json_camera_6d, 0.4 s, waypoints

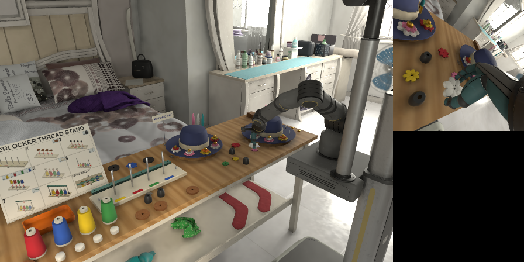R 299 68 1544, 2 92 40, 12 -40 91, 49, tips 12 7 105, 20 68 105, 6 70 105. Base. Camera 784, -2 -91 -40
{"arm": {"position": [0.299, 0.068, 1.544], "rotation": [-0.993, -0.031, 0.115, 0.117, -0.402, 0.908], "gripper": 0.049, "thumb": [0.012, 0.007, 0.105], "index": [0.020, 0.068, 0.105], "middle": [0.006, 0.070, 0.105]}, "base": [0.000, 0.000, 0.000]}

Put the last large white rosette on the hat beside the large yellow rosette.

{"arm": {"position": [0.417, -0.007, 1.633], "rotation": [-0.901, -0.154, 0.405, 0.433, -0.374, 0.820], "gripper": 0.034, "thumb": [0.014, 0.021, 0.104], "index": [0.020, 0.062, 0.105], "middle": [0.006, 0.064, 0.104]}, "base": [0.000, 0.000, 0.000]}
